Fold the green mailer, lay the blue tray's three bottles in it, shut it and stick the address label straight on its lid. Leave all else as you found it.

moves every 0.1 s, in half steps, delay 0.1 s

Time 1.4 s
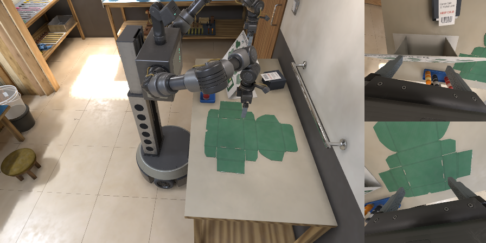C548 R567706459500600500485500401110e521627420 L597688590500600500485500401110e545613626

hold
R500496500 L500496500
R500490500e500490500 L500490500e500490500
R500480500e500480500 L500480500e500480500
R500470500e500468500 L500470500e501468501
R499460501e500460500 L499460501e501460501
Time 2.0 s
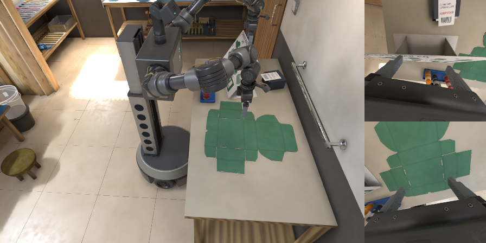C548 R567704459500600500485500401110e521624420 L597686590500600500485500401110e545609626

R499450501e500452500 L500450500e500452500
R500442500e499448501 L499442499e497448497
R500444500e499450501 L499444499e497450497
R500446500e499450501 L497446500e497450497
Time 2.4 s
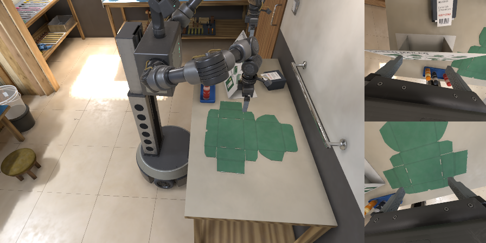C548 R567694459500600500485500401110e521614420 L597676590500600500485500401110e545599626

R499452499e500452500 L500452500e499454499
R500454500e500452500 L501454501e500454500
R500454500e500454500 L500454500e500454500
R500456500e500456500 L500456500e500454500
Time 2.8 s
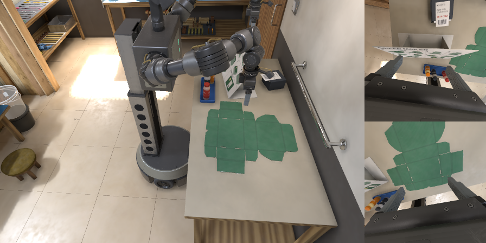C548 R567684459500600500485500401110e520604420 L597666590500600500485500401110e545590625

R500458500e501456499 L500458500e501456501
R499456501e501456499 L499456501e501456501
R500452500e500454500 L500454500e500454500
R500454500e500454500 L500454500e500454500
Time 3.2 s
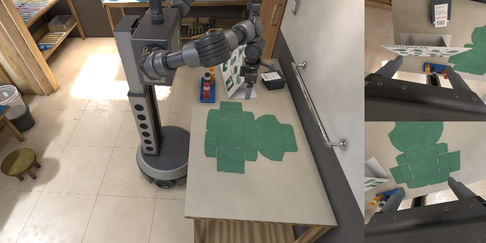C548 R567675459500600500485500401110e520595420 L597657590500600500485500401110e545581626

R499454499e500452500 L500454500e500454500
R499454499e500454500 L500454500e500454500
R500452500e500454500 L500454500e500454500
R500454500e500454500 L500454500e500454500
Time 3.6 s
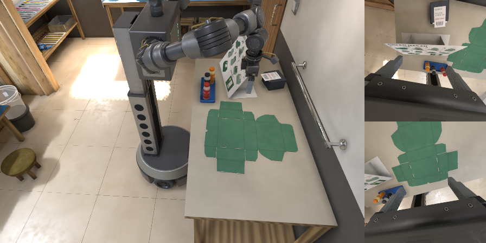C548 R567666459500600500485500401110e520586420 L597648590500600500485500401110e545572625

R499454501e500454500 L499452501e500454500
R499456501e500456500 L499456501e500456500
R500456500e500456500 L499456499e500456500
R500458500e500456500 L499458499e500456500
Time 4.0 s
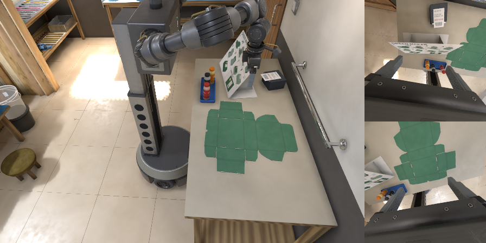C548 R567657459500600500485500401110e520577420 L597639590500600500485500401110e545563625

R500456500e500456500 L500456500e500456500
R500458500e500458500 L500458500e501458501
R500462500e501460499 L500462500e503460503
R500472500e503468497 L500472500e504466504
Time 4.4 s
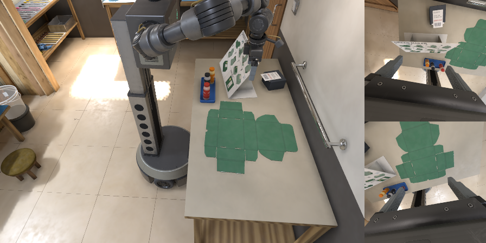C548 R567648459500600500485500401110e521569420 L597630590500600500485500401110e545555626

R500484500e503480497 L500484500e503478503
hold
hold
hold
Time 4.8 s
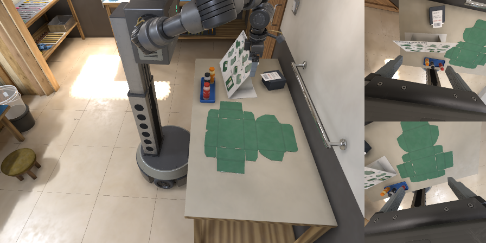C548 R567646459500600500485500401110e521566419 L597628590500600500485500401110e546552626

hold
hold
B500500499
B499500494
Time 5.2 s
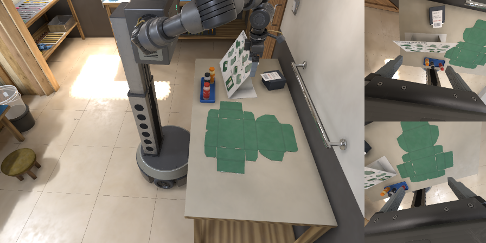C548 R567646459500600500485500401110e521566419 L597628590500600500484500401110e546552626

B497500486
B496500476
R496498496 B495500468
B493500460
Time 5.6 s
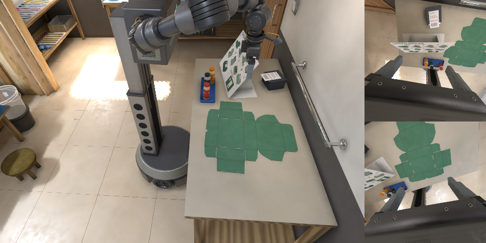C548 R560645452500600500478500402110e511566416 L599628581500600500478500402110e549552620

L499498496 B491500454
B490500446
R497498500 L499498499 B490501440
R497500500 B489501435
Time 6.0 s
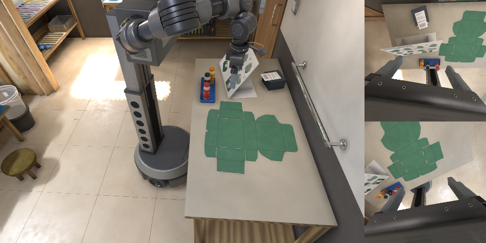C548 R541645437500600500463500407110e487566408 L600628558500600500463500407110e557552604

B488501429
L497498497 B487501426
R497498500 B486501422
B486501420
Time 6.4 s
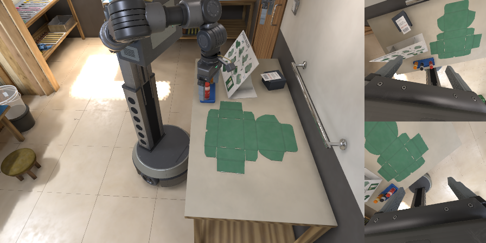C548 R515646422500600500446500416110e461566405 L596628530500600500446500416110e562552587

B485501418
R499498501 B485501417
B485501417
B486501418
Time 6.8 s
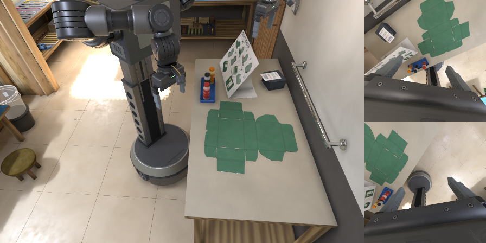C548 R473646411500600500425500434110e413566411 L580627493500600500425500434110e564552554

B486501418
B486501421
B487501426
B488501431
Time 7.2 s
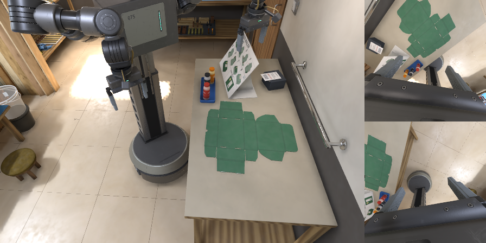C548 R436646411500600500412500453110e377566425 L560627465500600500411500454110e558552528

B489501436
B489501442
R504500502 B490501448
L503500503 B492501454
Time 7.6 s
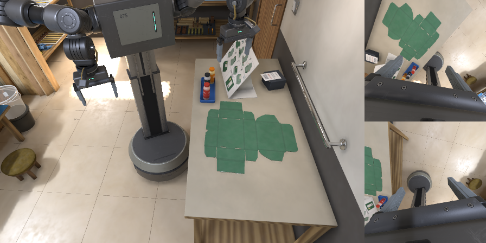C548 R409646417500600500405500470110e354566442 L540627448500600500405500470110e550552510

B494501461
B495501469
R503500497 B496501478
L504502502 B497500487
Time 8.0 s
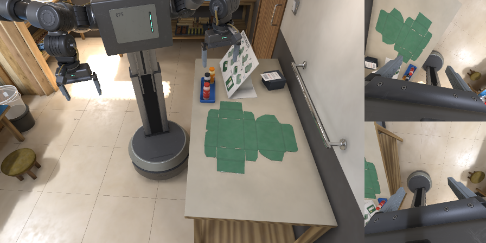C548 R395646422500600500402500479110e342566452 L528627440500600500402500480110e544552501

R506498500 B499500494
L504500502 B504500498
B513500498
B522500496
